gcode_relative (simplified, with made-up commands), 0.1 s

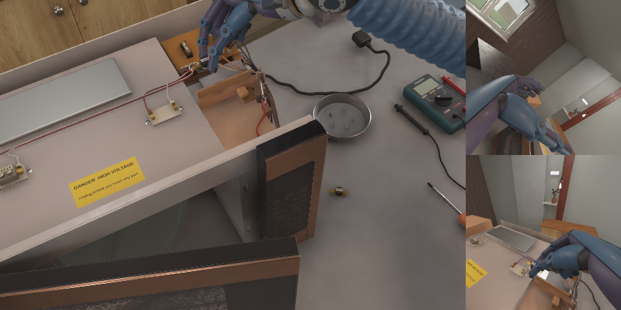R 864 -502 420, 38 54 -75, 87 -48 9, 4, tips 16 26 144, 15 55 142, 6 36 73, -9 34 61. L 656 47 637, 65 -75 9, -76 -65 6, 116, tips 15 27 139, 23 -111 142, 6 -111 142, -11 -111 137. Camera 520 33 1037, 30 -50 -82, -90 -44 -6

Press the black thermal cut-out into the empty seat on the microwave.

T1 G91 G1 X16.9 Y13.6 Z-2.6 A-0.3 B-0.2 C0.9 S0.0
T1 M100 (thumb) -0.4 1.2 0.3
